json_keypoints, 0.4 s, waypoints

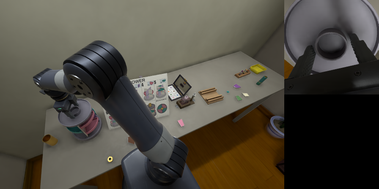R 451 324 214, 0 0 -100, 95 -31 0, 65. Base. Camera 11 125 760, 57 -25 -78, -39 -92 0
{"arm": {"points": [451.2, 323.5, 333.7, 410.9, 337.1, 213.8, 491.3, 310.8, 213.6]}, "base": [0.0, 0.0, 0.000]}

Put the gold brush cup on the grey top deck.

{"arm": {"points": [449.1, 342.4, 371.2, 408.8, 355.7, 251.2, 489.4, 330.0, 251.1]}, "base": [-0.1, -0.1, 0.000]}
